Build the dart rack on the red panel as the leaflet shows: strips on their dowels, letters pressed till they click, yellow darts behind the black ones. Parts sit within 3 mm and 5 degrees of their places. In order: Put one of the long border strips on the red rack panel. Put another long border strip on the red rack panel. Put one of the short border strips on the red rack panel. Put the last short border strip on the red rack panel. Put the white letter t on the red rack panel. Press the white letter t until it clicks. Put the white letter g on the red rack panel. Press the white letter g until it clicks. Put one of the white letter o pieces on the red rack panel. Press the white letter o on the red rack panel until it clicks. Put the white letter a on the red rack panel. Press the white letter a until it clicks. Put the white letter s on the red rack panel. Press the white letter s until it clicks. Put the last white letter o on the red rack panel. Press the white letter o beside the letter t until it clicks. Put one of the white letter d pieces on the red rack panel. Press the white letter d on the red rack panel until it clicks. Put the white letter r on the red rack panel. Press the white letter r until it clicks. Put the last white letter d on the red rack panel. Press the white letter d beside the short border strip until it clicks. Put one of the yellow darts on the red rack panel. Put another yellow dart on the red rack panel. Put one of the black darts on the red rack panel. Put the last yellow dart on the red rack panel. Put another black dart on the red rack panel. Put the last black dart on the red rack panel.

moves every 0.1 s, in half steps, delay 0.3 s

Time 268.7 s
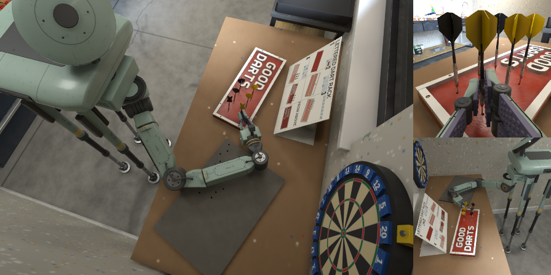C568 R534754380476517596597499525005e460749305

R499504498498500501512
hold
hold
hold
hold
hold
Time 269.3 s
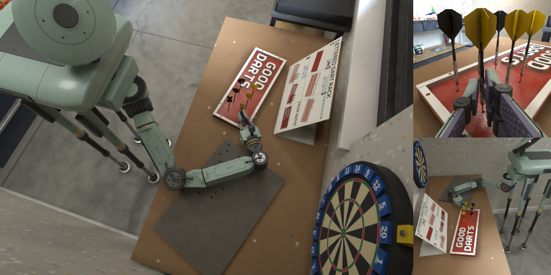C568 R534755380476517595597500525011e460750305

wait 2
R503496501
R503492501497500499500
R503496501
R500500500499500498500
R500504500
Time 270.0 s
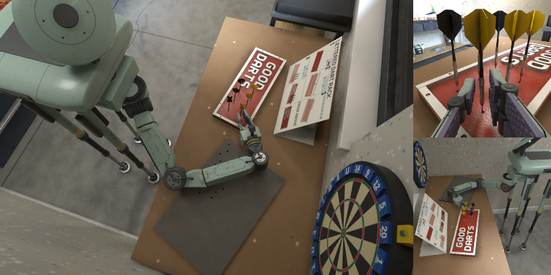C568 R534755380476518595597500525018e460749305

hold
hold
R500500500500500500482
hold
hold
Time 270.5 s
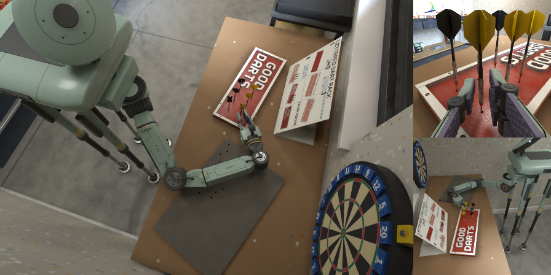C568 R534754380476519595597499525018e460749305

hold
hold
hold
hold
hold
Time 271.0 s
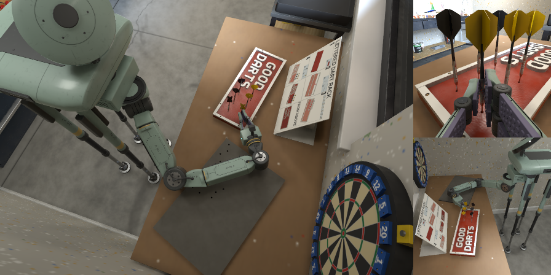C568 R534754380476519595597499525006e460749305

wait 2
R500498500
R501494502497500499500
R499492503496500500500
R499494503496500500500
R499496503497500499500
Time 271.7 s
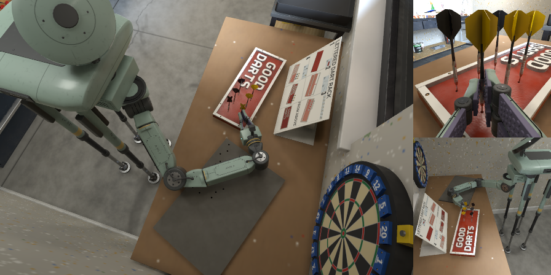C568 R534754380476519595597499525005e460749305

hold
hold
R497502499
R496504497
R497506499
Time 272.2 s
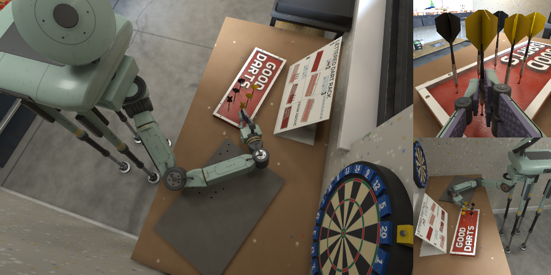C568 R534753381476522595597499525005e461747304

R498508501
R498508501
hold
hold
R499500503
